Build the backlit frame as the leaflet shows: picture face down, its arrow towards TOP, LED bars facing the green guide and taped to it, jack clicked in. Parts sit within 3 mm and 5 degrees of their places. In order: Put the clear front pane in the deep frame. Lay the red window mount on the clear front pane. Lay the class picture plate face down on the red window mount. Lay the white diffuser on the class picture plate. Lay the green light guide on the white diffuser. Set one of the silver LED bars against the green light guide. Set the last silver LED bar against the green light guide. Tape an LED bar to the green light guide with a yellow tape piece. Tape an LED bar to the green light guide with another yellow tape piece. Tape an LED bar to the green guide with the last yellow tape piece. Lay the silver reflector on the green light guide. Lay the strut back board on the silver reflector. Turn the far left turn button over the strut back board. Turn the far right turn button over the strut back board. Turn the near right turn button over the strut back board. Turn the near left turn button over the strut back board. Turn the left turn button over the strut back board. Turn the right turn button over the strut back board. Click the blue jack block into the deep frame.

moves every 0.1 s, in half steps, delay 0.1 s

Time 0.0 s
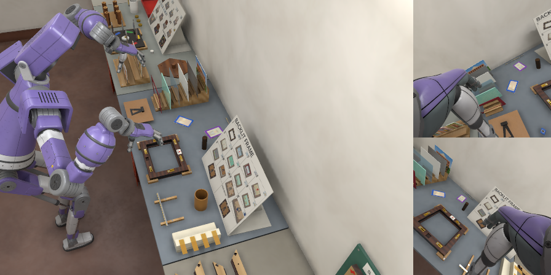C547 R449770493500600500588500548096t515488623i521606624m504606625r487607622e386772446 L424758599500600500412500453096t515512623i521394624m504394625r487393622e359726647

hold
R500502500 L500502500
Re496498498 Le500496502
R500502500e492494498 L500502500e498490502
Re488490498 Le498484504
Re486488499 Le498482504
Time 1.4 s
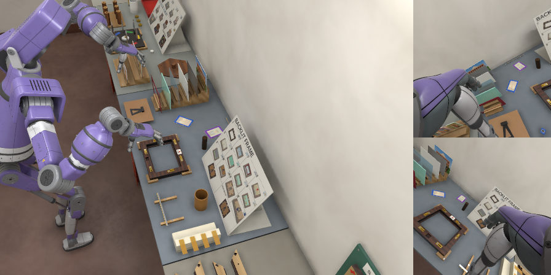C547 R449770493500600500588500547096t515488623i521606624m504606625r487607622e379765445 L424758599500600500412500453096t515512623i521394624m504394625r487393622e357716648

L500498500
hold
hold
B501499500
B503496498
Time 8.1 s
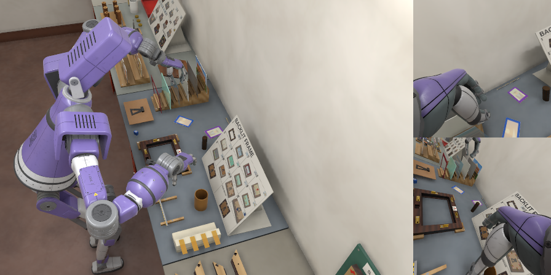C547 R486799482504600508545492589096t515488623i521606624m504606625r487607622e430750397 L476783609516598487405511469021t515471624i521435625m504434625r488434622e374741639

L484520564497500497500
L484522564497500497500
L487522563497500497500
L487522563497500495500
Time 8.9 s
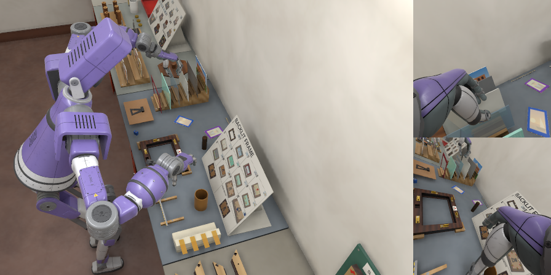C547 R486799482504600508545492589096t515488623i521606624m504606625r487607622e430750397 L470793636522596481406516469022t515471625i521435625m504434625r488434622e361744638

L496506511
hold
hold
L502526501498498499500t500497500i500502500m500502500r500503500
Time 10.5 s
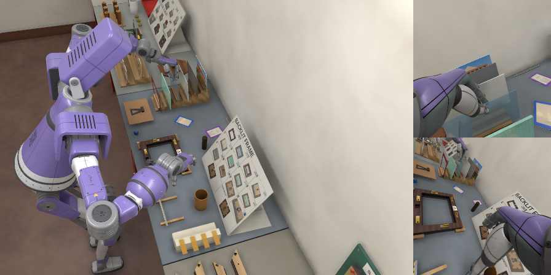C547 R486799482504600508545492589096t515488623i521606624m504606625r487607622e431750397 L470803639524595481407517468000t515460625i521446626m504446625r487447622e362746638

L498490499i499511495
L498474499t503477490i500512495m501507497r501505498
L498454499m501507496
L496442494499502497500i499512495
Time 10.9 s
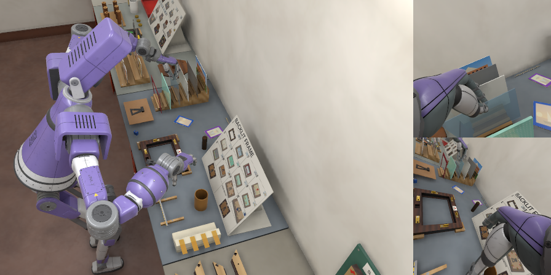C547 R486799482504600508545492589096t515488623i521606624m504606625r487607622e431750397 L469800639524595480407517468000t515458624i521446625m504447625r487447622e361745638

L496438469496510486500
L495442441493516477500
L500458418493516472500
L504480406494512475500
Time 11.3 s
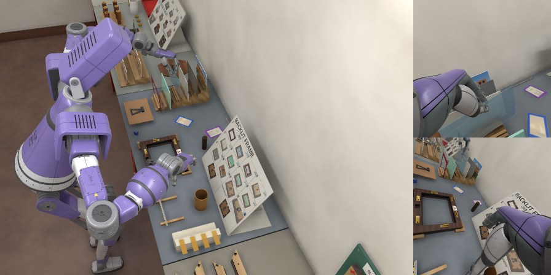C547 R486799482504600508545492589096t515488623i521606624m504606625r487607622e431750397 L469787630533591475407527475000t516458624i520446625m504448624r488450621e355744637

L508492408495508477500
L512496409497506478500
L512500413496504480500
L514502416498504482500
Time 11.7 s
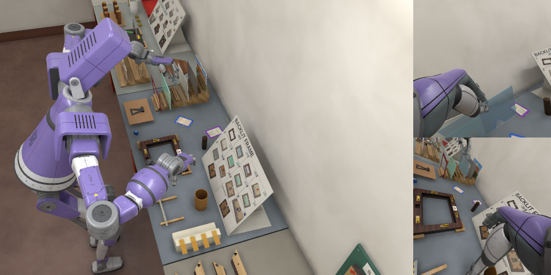C547 R486799482504600507545492589096t515488623i521606624m504606625r487607622e431750397 L471785610547583471412542479000t516458624i520446625m504448624r488450621e356745638

L515504418498504480500t501477490i499514494m500505498r500501500
L517504413499502478500
L520506403498500476500
L521506400499500472500
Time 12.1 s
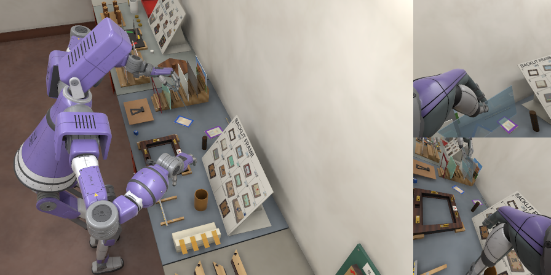C547 R486799482504600507545492589096t515488623i521606624m504606625r487607622e431750397 L475785591558575469418555481000t515458624i519445625m504448625r488450622e365752638

L519508401501498471500e571564490
L515512400504498470500
L510518396505496468500
L501528399505494468500
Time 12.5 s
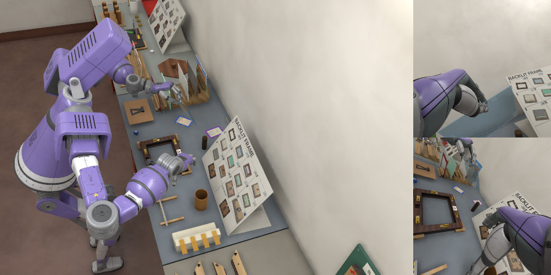C547 R486799482504600507545492589096t515488623i521606624m504606625r487607622e431750397 L479787569573561470432571481000t515458624i519445625m504448625r488450622e381769634

L486534404508492469500e553602442
L468540413510490470500e534596438
L450546422512488472500e512590434
L438552433512488477500e494580437
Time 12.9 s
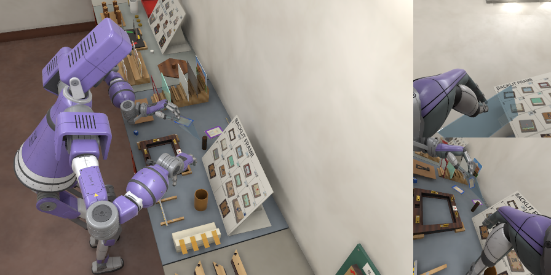C547 R486799482504600507545492589096t515488623i521606624m504606625r487607622e431750397 L475795549587545479452585481000t515458624i519445625m504448625r488450622e388790620

L430554438513488479500e485570440
L426554445512488483500e477560444
L424552451513488487500e472552446
L422552455512488489500e467548447
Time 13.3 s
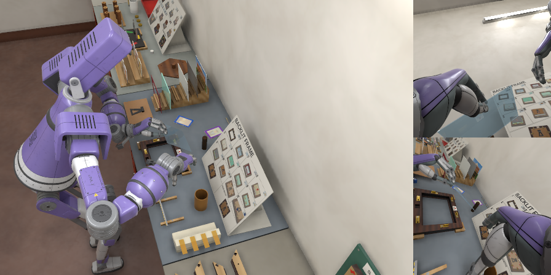C547 R486799482504600508545492589096t515488623i521606624m504606625r487607622e431749397 L460806537594533491466593485000t515457624i519445625m504448625r488450622e383804607

L429548459511490493500e468540451
L458528475508494496500
L489508494t501478491i501515494r500502499
hold
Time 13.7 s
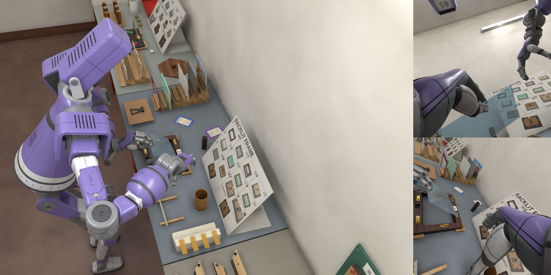C547 R486799482504600508545492589096t515488623i521606624m504606625r487607622e430750397 L448814530596529499471595490000t515457624i519445625m504448625r488450622e379810601

L502500501
L500504500
L504522501507502498500
L505538504512504496500
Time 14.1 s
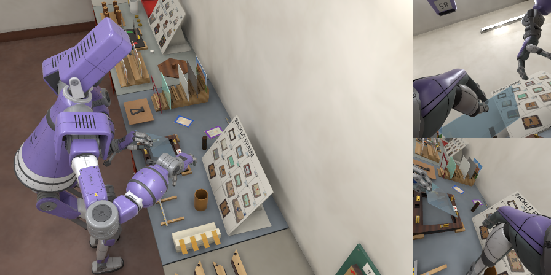C547 R486799482504600508545492589096t515488623i521606624m504606625r487607622e431750397 L448815530596529499471595490000t516457625i522445626m504447625r487450622e379809601

L505540504510504495500
L504536501508502496500
L503532499503500497500
L499528502501500496500
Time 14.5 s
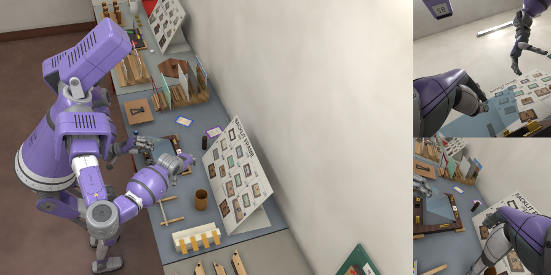C547 R486799482504600508545492589096t515488623i521606624m504606625r487607622e431750397 L449823531597526499474597498000t516457625i522445626m504447625r487450622e380810599

L499518510503500497500
L499514515505500497500t499478490m501505498
L501516509507500498500
L503518499511500499500
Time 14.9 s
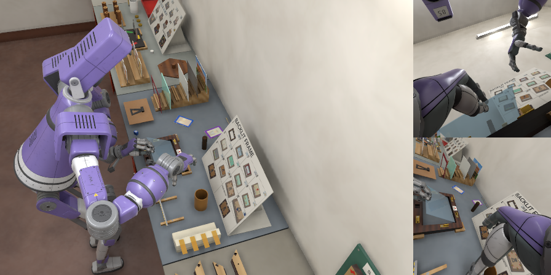C547 R486799482504600507545492589096t515488623i521606624m504606625r487607622e431750397 L449827533597523500477597500000t516457624i522445626m504447625r487450622e379810600

L504520493514498503500
L506520494511498506500
L508516496501500517500e505498504
L507512498494500525500
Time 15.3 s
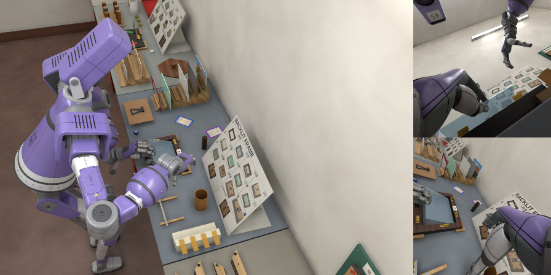C547 R486799482504600508545492589096t515488623i521606624m504606625r487607622e431750397 L450831532596526502473596507000t516457624i522445626m504447625r487450622e380810599

L503506499495500520500
hold
hold
L504498501495500515500t499484494i499510496m500503499
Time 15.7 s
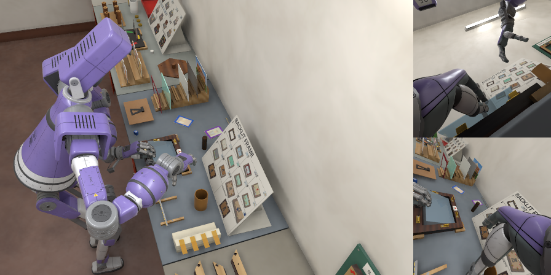C547 R486799482504600508545492589096t515488623i521606624m504606625r487607622e430750397 L450833531593537501463593505000t516458625i522446626m505447625r487450621e379810600

L506496502490500530500t500495499i500503499m500501500r500501500
L508494503488500536500t500501500i500499500m500499500r500499500
L510496501487500538500i500498500m500498500r500498500
L510496501487500538500t500500499i500497500m500497500r500497500e507488517
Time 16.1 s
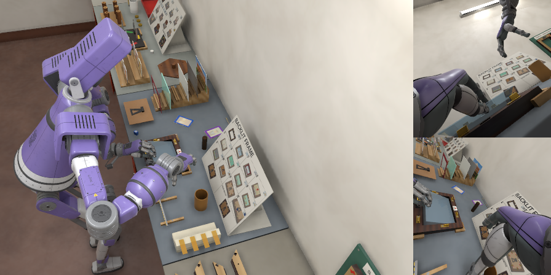C547 R486799482504600508545492589096t515488623i521606624m504606625r487607622e430750397 L451833531583556498444583499000t516461625i522445625m504447625r487450622e377808603

L510496501486500535500t500501499i500497500m500497500r500497500
L508498501488500536500t500506499i500494500m500494500r499491500
L506498502487500538500t499508499i500494500m500491500r500488500
L500498500487500538500t499508499m500494500
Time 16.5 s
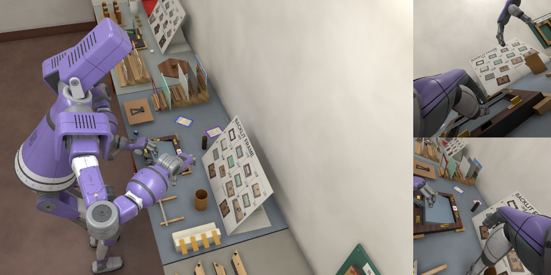C547 R486799482504600508545492589096t515488623i521606624m504606625r487607622e431750397 L452833531564576492423564491009t516465625i522440625m504441625r487443621e380806606

L494496498488500534500t500503500i499499500m500498500r501496500e518490508
L487488495493500521500r501500500
L482476496497500508500t500498500
L485458506497500509500r500501500
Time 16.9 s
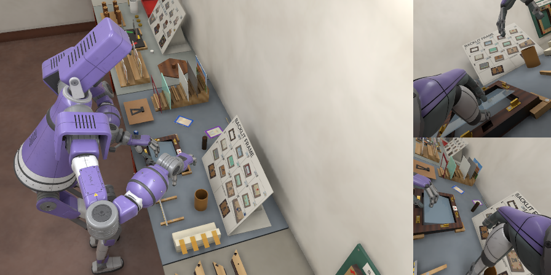C547 R486799482504600508545492589096t515488623i521606624m504606625r487607622e431750397 L449831531548587486412547488017t515470624i521438625m504437625r488436621e382805607

L491444514495500513500
L496462511
hold
L500498500500500500500
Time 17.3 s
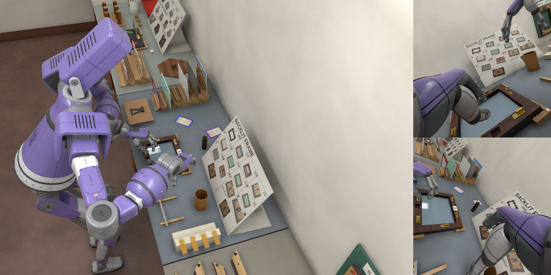C547 R486799482504600508545492589096t515488623i521606624m504606625r487607622e431750397 L447823533543589484410541487016t515469624i521438625m504438625r488437621e383803609

hold
L506502502t500503500i500497500m500497500r500497500e509496503
L537512523499496502500e519486513
L567520544499490504500e523478518
